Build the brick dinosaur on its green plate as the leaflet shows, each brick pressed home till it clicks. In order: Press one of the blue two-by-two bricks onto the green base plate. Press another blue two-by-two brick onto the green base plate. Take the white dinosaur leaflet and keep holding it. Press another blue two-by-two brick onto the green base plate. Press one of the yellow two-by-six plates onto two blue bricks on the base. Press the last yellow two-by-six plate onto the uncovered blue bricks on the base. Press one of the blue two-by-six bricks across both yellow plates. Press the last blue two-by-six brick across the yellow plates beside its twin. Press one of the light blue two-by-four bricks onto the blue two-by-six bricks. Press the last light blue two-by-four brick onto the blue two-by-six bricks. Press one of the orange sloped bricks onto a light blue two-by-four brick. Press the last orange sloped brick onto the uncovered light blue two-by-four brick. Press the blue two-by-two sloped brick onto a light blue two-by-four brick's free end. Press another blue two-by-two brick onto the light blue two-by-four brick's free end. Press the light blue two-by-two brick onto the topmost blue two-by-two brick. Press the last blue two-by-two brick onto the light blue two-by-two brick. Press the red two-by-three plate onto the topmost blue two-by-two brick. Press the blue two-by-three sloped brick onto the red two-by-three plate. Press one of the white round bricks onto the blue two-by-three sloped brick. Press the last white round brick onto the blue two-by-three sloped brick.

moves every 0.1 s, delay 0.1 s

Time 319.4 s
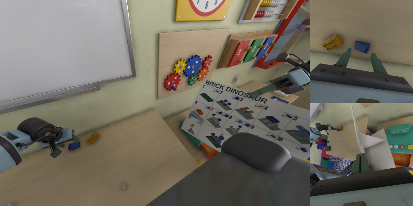C541 R596564333428569510557550566003e640561260 L384630319488596527408500460059e377559231

L500522502
L500515501
L500508499
hold
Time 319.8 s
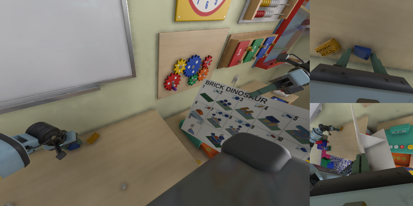C541 R596564333428569510557550566003e640561260 L384638320488596527409500459059e379563233

L500500500
L500500500500500500486
hold
L500500500
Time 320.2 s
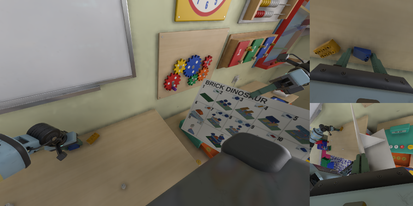C541 R596564333428569510557550566003e640561260 L384639320488596527409500459055e379564233

hold
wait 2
L504501495
L507502490
L506502489
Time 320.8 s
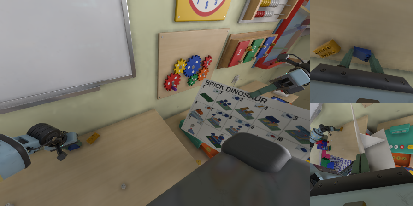C541 R596564333428569510557550566003e640561260 L385639319488596527409500459047e379564232

L504502492500500500511
L502502496
hold
hold
